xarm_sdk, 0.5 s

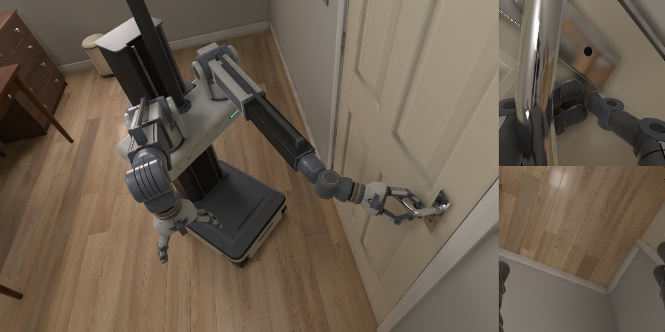R 501 -430 1066, 1 0 -100, 31 95 0, 126, tips 0 -75 146, 12 74 147, -12 74 147. L 901 2 947, 93 31 -19, 7 -65 -76, 0, tips 0 11 145, 12 -7 146, -12 -2 142. Camera 894 -534 1730, -48 42 -77, 78 60 -15
right.set_servo_cartesian([501.0, -429.7, 1066.1, 180.0, 0.6, 162.2])
right.set_gripper_position(850)
right.move_thumb(0.0, -74.9, 145.6)
right.move_index(11.5, 73.6, 146.7)
right.move_middle(-11.5, 73.6, 146.7)
left.set_servo_cartesian([900.5, 1.7, 946.5, -103.9, -38.7, -62.6])
left.set_gripper_position(0)
left.move_thumb(0.0, 11.3, 145.3)
left.move_index(11.5, -7.5, 145.6)
left.move_middle(-11.5, -2.0, 142.0)

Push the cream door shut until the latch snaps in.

right.set_servo_cartesian([504.2, -428.8, 1065.6, 180.1, 0.4, 162.1])
left.set_servo_cartesian([892.9, 11.7, 951.7, -107.8, -26.7, -60.6])
left.set_gripper_position(182)
left.move_thumb(0.0, 19.8, 145.3)
left.move_index(11.5, -21.2, 146.9)
left.move_middle(-11.5, -39.1, 151.1)
